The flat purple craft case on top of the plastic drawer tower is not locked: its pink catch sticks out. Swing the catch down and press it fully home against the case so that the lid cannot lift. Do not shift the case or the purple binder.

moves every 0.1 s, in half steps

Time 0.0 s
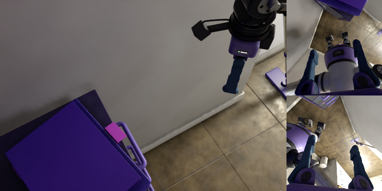C562 R539634337500600500529500596100e609615349 L491641249500600500529500596100e482615175

R500500500500500500476
R487504499499498501500
R470508496497496503460
R443518492497492506472
R415526487496488510471
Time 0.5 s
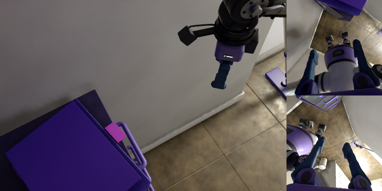C562 R530637336497600498524503597048e606613349 L491640249500600500529500596100e482615175

R399532485494484511500
R397534485494484511470
R398536484494484511500
R398538484493484513484
R399540485493484513500e431506505
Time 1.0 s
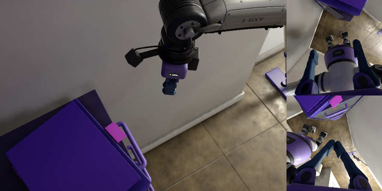C562 R501647332489599491508510599000e587607348 L491640249500600500529500596100e482615175

R401542487493484513500e427520512
R404548487493484513500e427532515
R407554487493484513500e428540516
R416558488494486514500e438542515
R429560489496488513500e451538510
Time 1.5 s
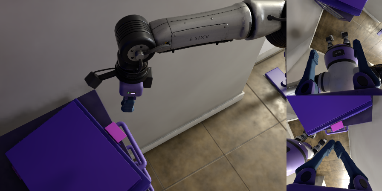C562 R477661328481597483492515599000e567616351 L491641249500600500529500596100e482615175

R452554492496490510500e466538512
R476540496496492507500e483538517
R492526500e496530516
R497512500e500516508
R499504499
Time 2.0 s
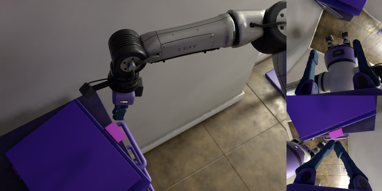C562 R471669327478596480487517598000e562624354 L491640249500600500529500596100e482615175

hold
hold
R500502500
R499516501
R497532500
R497544500
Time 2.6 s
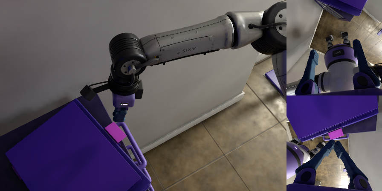C562 R471673327478595480487517598000e562625354 L491640249500600500529500596100e482615175

R497552500
R499554501
R499552501
R501550501
R501544501
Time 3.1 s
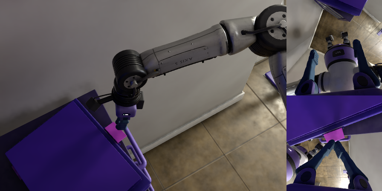C562 R471687327478596480487517598000e561629356 L491641249500600500529500596100e482615175

R501536501
R500530500
R497526497
R496522496
R494518494
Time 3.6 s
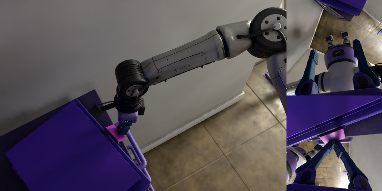C562 R470696327478595480487517598000e560631357 L491640249500600500529500596100e482615175

R493516493
R493512493
R491506494
R493502496
R494500494
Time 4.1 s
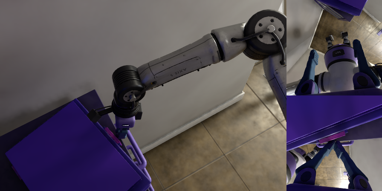C562 R468698325478596480487517598000e557632356 L491641249500600500529500596100e482615175

hold
hold
R510492507e516508510
R521478515500498500540e528506514
R531458522500498500540
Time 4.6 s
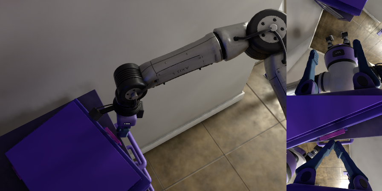C562 R470696327478595480487517598000e560632357 L491641249500600500529500596100e482615175

R537438522500500500540
R537426517500500500540
R533422510500500500540
R528422505500500500540
R524426501500500500520
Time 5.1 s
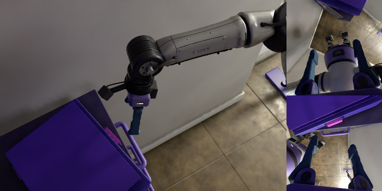C562 R480676331477595480487517598095e571628358 L491641249500600500529500596100e482615175

R516446498
R508468500500500497500
R503486500
R500496500
hold
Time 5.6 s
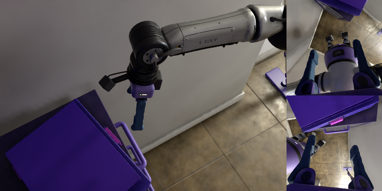C562 R482668330478595480487517598100e572626358 L491641249500600500529500596100e482615175

hold
hold
hold
hold
hold
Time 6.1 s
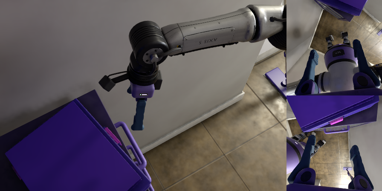C562 R482668331478595480487517598100e572626358 L491640249500600500529500596100e482615175

hold
hold
hold
hold
hold
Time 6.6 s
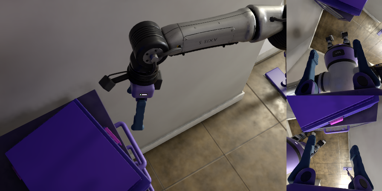C562 R482668331478595480487517598100e572626358 L491640249500600500529500596100e482615175

done
